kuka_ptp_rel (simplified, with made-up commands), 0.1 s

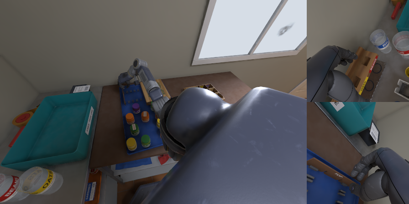R joints 47 55 -20 50 51 -76 -79, 614 -485 127, 25 -19 -95, 74 67 6, 11, tips 15 34 125, 24 60 125, 7 60 125, -10 40 66, -22 39 60. L joints 78 83 -52 112 74 -98 32, 429 355 346, 0 0 -100, -99 -15 0, 96, tips 15 12 123, 21 -106 124, 4 -106 125, -13 -107 122, -28 -104 102. Torso joints 621. Base. Head -56 47. Camera 78 -66 662, 38 -56 -73, -83 -56 0

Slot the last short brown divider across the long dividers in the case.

R: PTP_REL {A1 -1.28, A2 0.73, A3 0.11, A4 -3.41, A5 1.19, A6 1.08, A7 -4.09}
R: GRIP(11.4)
